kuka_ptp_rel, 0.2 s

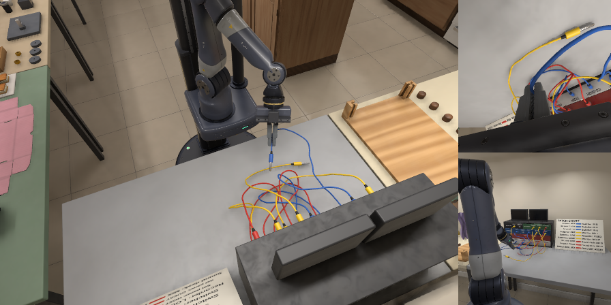R joints -29 7 115 -42 44 83, 422 84 120, 52 -25 -82, 44 90 1, 3. Torso joints 387. Base. Camera 927 -212 886, -56 16 -82, 36 93 -6

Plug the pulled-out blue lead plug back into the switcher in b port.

PTP_REL {A1 -2.06, A2 1.43, A3 0.06, A4 -1.21, A5 4.77, A6 9.97}
GRIP(0.1)
